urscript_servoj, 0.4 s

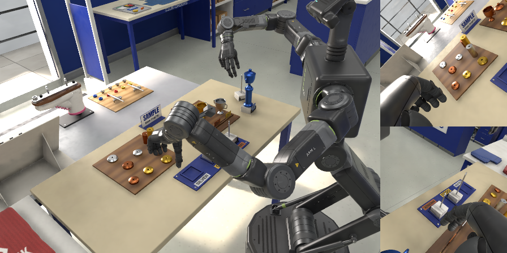R joints 115 73 -109 97 138 -85 -49, 353 -308 247, -33 8 -94, 19 98 1, 79, tips 15 0 124, 24 94 126, 6 94 126, -10 40 66, -21 40 59. L joints 68 50 -18 76 78 -103 -32, 518 401 299, 1 -1 -100, -71 71 -1, 69, tips 15 -5 124, 21 -89 126, 4 -89 125, -12 -89 122, -28 -91 108. Torso joints 306. Base. Camera 307 1117 926, 16 -80 -58, -99 -16 -6
servoj([2.0147, 1.2729, -1.8977, 1.7000, 2.4169, -1.4873, -0.8593]) # right
rq_move(45) # right
set_thumb([0.015, 0.000, 0.124]) # right
set_index([0.024, 0.094, 0.126]) # right
set_middle([0.006, 0.094, 0.126]) # right
set_ring([-0.010, 0.040, 0.066]) # right
set_little([-0.021, 0.040, 0.059]) # right
servoj([1.1823, 0.8716, -0.3066, 1.3182, 1.3686, -1.8047, -0.5631]) # left
rq_move(73) # left
set_thumb([0.015, -0.005, 0.124]) # left
set_index([0.021, -0.089, 0.126]) # left
set_middle([0.004, -0.089, 0.125]) # left
set_ring([-0.012, -0.089, 0.122]) # left
set_little([-0.028, -0.091, 0.108]) # left
set_torso([0.306])
set_base([0.000, 0.000, 0.0000])

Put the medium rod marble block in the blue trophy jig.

servoj([2.0584, 1.5833, -1.8154, 1.6248, 2.2391, -1.4865, -0.6075]) # right
servoj([1.1832, 0.8709, -0.3079, 1.3174, 1.3674, -1.8047, -0.5634]) # left
rq_move(71) # left
set_thumb([0.015, -0.004, 0.124]) # left
set_middle([0.004, -0.088, 0.125]) # left
set_little([-0.028, -0.091, 0.109]) # left
set_base([0.000, 0.000, 0.0003])
